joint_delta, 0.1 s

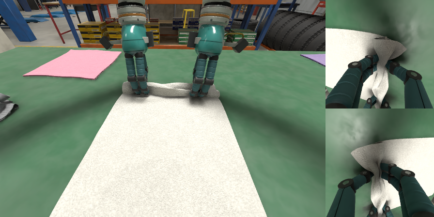R joints 92 39 -93 76 -70 73 54, 471 -92 842, -24 10 -96, -97 6 25, 8, tips 0 -17 144, 12 8 146, -12 8 146. L joints 86 31 -80 66 -81 84 47, 485 56 841, -25 -6 -97, 96 -9 -25, 7, tips 0 19 145, 12 -5 148, -12 -5 148. Torso joints 478. Base. Head 0 43. Camera 191 0 1037, 73 0 -68, 0 -100 0

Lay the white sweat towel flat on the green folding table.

R509524490559461459540492t500522490i500483492m500483491 L499528496566469462541494t500476489i500520489m500520489 B500500500
